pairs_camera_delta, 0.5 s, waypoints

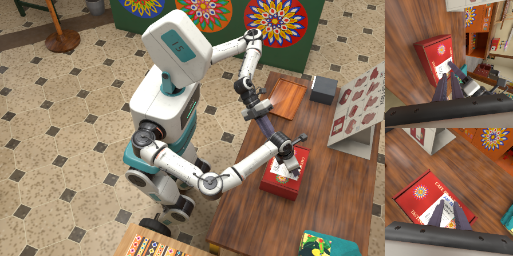R 428 175 1514, 42 48 77, 25 75 -61, 30. L 338 48 1513, 50 86 9, 60 -27 -76, 12. Base. Camera 2233, -2 -62 -78

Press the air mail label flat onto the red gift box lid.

R: position x=-26 y=-7 z=+9 rotation rx=+0.1 ry=-0.1 rz=+0.1 | L: position x=+9 y=-98 z=+10 rotation rx=+0.1 ry=-0.1 rz=+0.1 grip=+23 | base forward=+0 left=+0 turn_left=+0.0
